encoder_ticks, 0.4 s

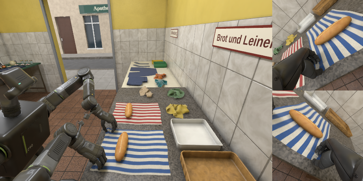R joints 114 34 -97 130 -118 90 -79, 443 -84 15, 1 0 -100, 100 -9 1, 22, tips 15 27 124, 21 64 126, 4 64 126, -13 65 122, -28 68 109. L joints -46 135 60 129 65 -64 86, 466 143 15, 0 0 -100, -100 9 0, 24, tips 14 -27 125, 21 -67 125, 4 -66 125, -12 -66 122, -28 -67 110. Torso joints 168. Base. Camera 635 -550 604, 2 91 -41, 100 -3 -3
3351,2440,942,3524,708,3073,1152,22,15,27,124,21,64,126,4,64,126,-13,65,122,-28,68,109,1520,3586,2727,3520,2791,1320,3032,24,14,-27,125,21,-67,125,4,-66,125,-12,-66,122,-28,-67,110,168,0,0,2048

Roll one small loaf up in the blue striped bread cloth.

3348,2440,939,3523,709,3072,1152,7,15,34,124,21,54,125,4,56,126,-13,55,121,-28,59,109,1518,3586,2725,3522,2784,1320,3035,10,15,-34,125,21,-59,125,4,-57,125,-12,-57,122,-27,-57,110,167,0,0,2048
